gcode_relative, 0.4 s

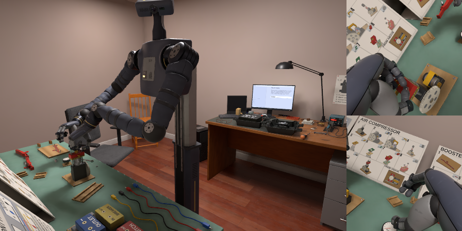R 499 -280 983, 29 51 -81, 83 29 47, 46, tips 15 16 124, 24 77 126, 7 77 126, -10 40 66, -21 39 60. L 473 -59 990, 0 0 -100, -97 26 0, 1, tips 17 -32 106, 19 -54 108, 6 -43 74, -10 -40 66, -21 -39 59. Base. Camera 637 978 1383, -54 -81 -23, -83 56 -2

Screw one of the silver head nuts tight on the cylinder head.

T1 G91 G1 X0.0 Y0.0 Z0.0 A0.0 B0.0 C0.0 S46.3
T2 G91 G1 X-0.3 Y-1.2 Z-0.9 A0.2 B0.0 C-22.5 S0.0
T2 M100 (thumb) 1.0 -3.9 -0.8
T2 M100 (index) 0.9 4.5 -2.1
T2 M100 (middle) 0.4 -0.1 -3.8
T2 M100 (ring) 0.1 -0.4 -4.4
T2 M100 (little) 0.7 -0.2 -3.3
